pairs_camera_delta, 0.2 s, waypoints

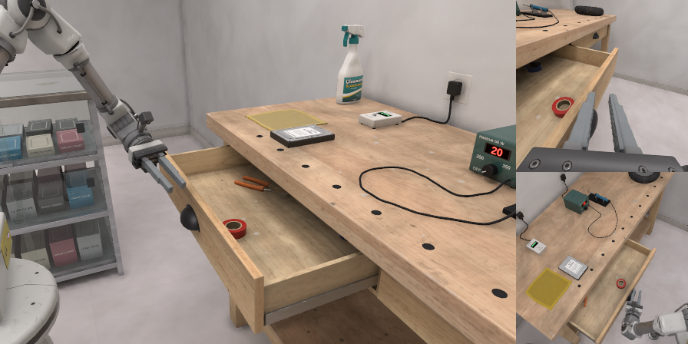R -186 28 897, 64 60 -48, -73 28 -62, 22. Camera 521, 0 -92 -40

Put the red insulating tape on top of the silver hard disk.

position x=+70 y=-8 z=+18 rotation rx=+12.1 ry=-0.3 rz=+11.6 grip=+9
